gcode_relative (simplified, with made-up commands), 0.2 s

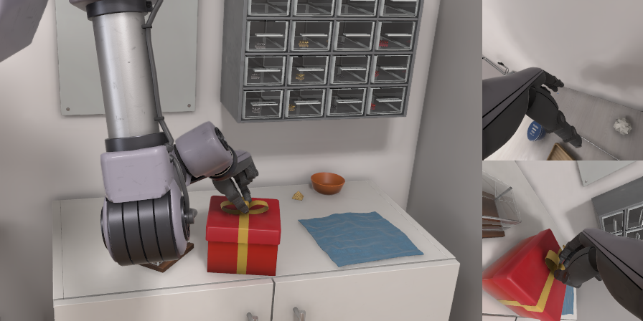R 381 -391 120, 19 -48 -86, 98 13 14, 11, tips 15 33 124, 21 59 125, 5 59 124, -12 42 56, -28 39 51. L 370 352 143, 9 -4 -100, -33 -94 0, 96, tips 15 12 123, 26 -105 124, 5 -106 125, -16 -106 122, -40 -102 103. Base. Camera -756 -413 666, 93 2 -37, 5 -100 5

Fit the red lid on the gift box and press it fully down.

T1 G91 G1 X0.0 Y-0.1 Z-5.3 A0.0 B0.0 C0.0 S0.0
